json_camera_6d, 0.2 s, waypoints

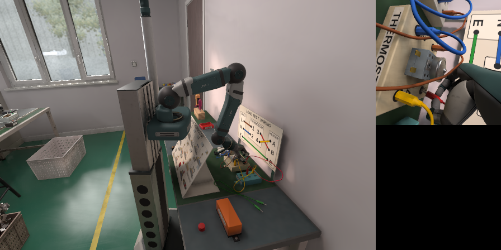R 355 209 1052, 61 77 -18, 60 -30 74, 2, tips 18 32 106, 19 53 108, 6 45 62. Base. Camera 1491, -4 -91 -40
{"arm": {"position": [0.355, 0.209, 1.052], "rotation": [-0.516, 0.559, 0.649, 0.604, -0.301, 0.738], "gripper": 0.002, "thumb": [0.018, 0.032, 0.106], "index": [0.019, 0.053, 0.108], "middle": [0.006, 0.045, 0.062]}, "base": [0.000, 0.000, 0.000]}

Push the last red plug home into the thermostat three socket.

{"arm": {"position": [0.355, 0.210, 1.052], "rotation": [-0.514, 0.564, 0.647, 0.604, -0.298, 0.739], "gripper": 0.000, "thumb": [0.019, 0.036, 0.104], "index": [0.020, 0.047, 0.104], "middle": [0.006, 0.045, 0.063]}, "base": [0.000, 0.000, 0.000]}
